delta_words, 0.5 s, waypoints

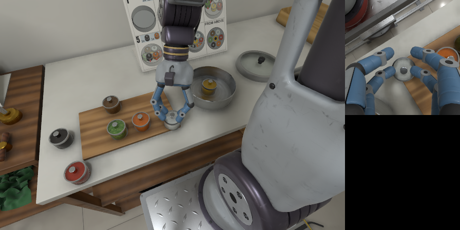R -1 378 268, -6 90 -44, -99 0 14, 25, tips 18 -21 147, 18 21 146, -18 21 146, -18 -21 146. Camera 472, 0 82 57, 100 0 0

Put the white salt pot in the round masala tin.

R left 1 down 19 away 3 close 3t500501500i500499500m500499500r500501500
